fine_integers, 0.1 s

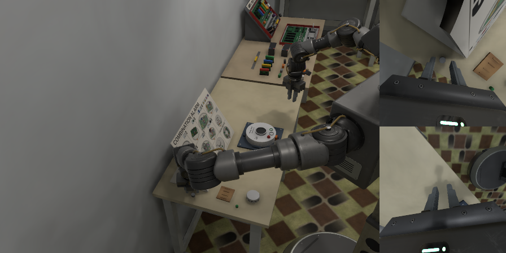R 604 -274 107, 0 0 -100, -100 0 0, 22. L 510 482 44, 16 -13 -98, -64 -77 0, 36. Base. Camera -306 984 1227, 64 -41 -65, -60 -79 -9
60403,-27441,10705,-22225,22176,25,2162,50990,48229,4448,28749,-10295,2959,3574,0,0,0

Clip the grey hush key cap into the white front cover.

60414,-27407,10693,-22225,22182,24,2162,51007,48240,4025,28750,-10289,2954,3574,-1,0,-3
